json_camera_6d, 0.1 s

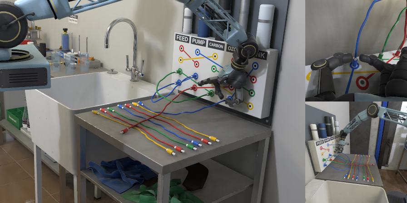R 306 -5 1704, -20 76 61, -61 -59 53, 16, tips 0 -21 158, 30 125 157, 0 19 160, -30 121 160. Base. Camera 1436, 5 -95 -30
{"arm": {"position": [0.306, -0.005, 1.704], "rotation": [-0.766, 0.269, -0.584, -0.611, -0.588, 0.530], "gripper": 0.016, "thumb": [0.000, -0.021, 0.158], "index": [0.030, 0.125, 0.157], "middle": [0.000, 0.019, 0.160], "ring": [-0.030, 0.121, 0.160]}, "base": [0.000, 0.000, 0.000]}

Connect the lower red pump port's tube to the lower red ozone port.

{"arm": {"position": [0.298, -0.007, 1.695], "rotation": [-0.766, 0.269, -0.584, -0.611, -0.588, 0.530], "gripper": 0.015, "thumb": [0.000, -0.020, 0.158], "index": [0.030, 0.125, 0.156], "middle": [0.000, 0.019, 0.161], "ring": [-0.030, 0.124, 0.157]}, "base": [0.000, 0.000, 0.000]}
